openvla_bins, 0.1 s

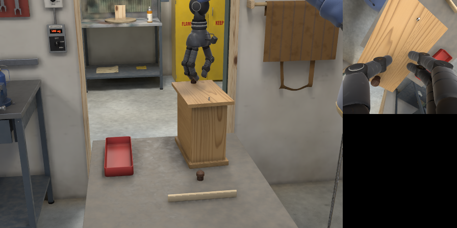R 109 -159 1752, 2 95 32, -74 22 -63, 34, tips 0 -29 176, 15 28 178, -15 28 178. Base. Camera 797, -1 -94 -34

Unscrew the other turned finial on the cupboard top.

126 123 146 128 148 134 58 128 128 128 128 128 128 128 128 128 128 128 128
